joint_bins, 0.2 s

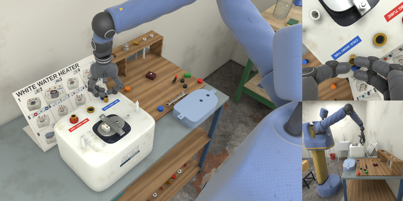R joints 114 16 -113 99 -71 20 117, 762 11 243, 0 -1 -100, 59 81 -1, 6, tips 0 -16 158, 15 12 160, -15 13 159. Torso joints 705. Base. Camera -12 527 1113, 50 -52 -70, -67 -74 7

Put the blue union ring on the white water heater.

128 128 128 128 128 128 128 0 128 130 128 128 126 128 128 125 128 128 128 128 128
